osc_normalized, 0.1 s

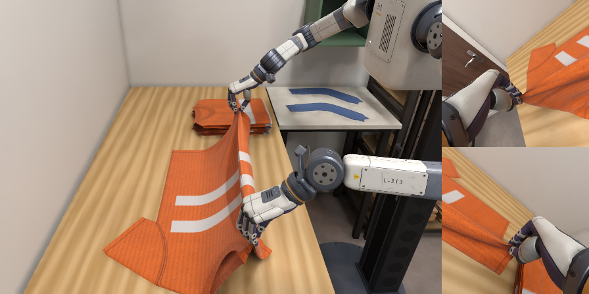R 520 -196 999, 11 0 -99, 99 0 11, 0, tips 16 32 123, 21 47 125, 5 46 125, -12 47 122, -28 49 109. L 521 428 999, 11 0 -99, -99 0 -11, 0, tips 16 -38 126, 22 -52 126, 6 -53 126, -12 -47 122, -27 -49 109. Base. Camera 615 990 1570, -3 -85 -52, -100 3 1

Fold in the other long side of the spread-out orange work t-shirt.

[0.003, -0.006, 0.079, 0.000, 0.000, 0.000, 1.00, 0.000, 0.000, 0.000, 0.000, 0.000, 0.000, 0.000, 0.000, 0.000, 0.000, 0.000, 0.000, 0.000, 0.000, 0.000, -0.005, -0.001, 0.075, 0.000, 0.000, 0.000, 1.00, 0.000, 0.000, 0.000, 0.000, 0.000, 0.000, 0.000, 0.000, 0.000, 0.000, 0.000, 0.000, 0.000, 0.000, 0.000, 0.000, 0.000, 0.000]
